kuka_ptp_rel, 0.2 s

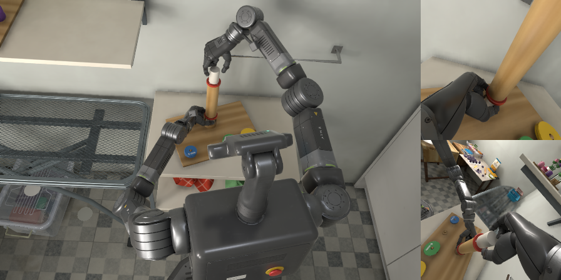R joints 103 9 -67 35 109 -95 -63, 603 -49 310, 0 0 -100, -10 100 0, 28, tips 15 17 124, 15 76 126, 6 44 74, -10 40 66, -22 39 59. L joints 41 15 -42 81 43 -36 58, 601 -44 48, 6 -84 -55, -100 -8 0, 16, tips 15 -25 124, 15 -69 126, 7 -45 63, -10 -43 56, -22 -42 51. Torso joints 241. Base. Camera -281 202 1217, 55 -16 -82, -20 -98 6

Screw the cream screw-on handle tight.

R: PTP_REL {A1 2.26, A2 -6.06, A3 -0.17, A4 -13.18, A5 -0.50, A6 -5.24, A7 -10.51}
R: GRIP(12.7)
R: SET_thumb({thumb_x 1.0, thumb_y 11.1, thumb_z 0.0})
R: SET_index({index_x 0.7, index_y -9.5, index_z 0.0})
L: GRIP(1.3)
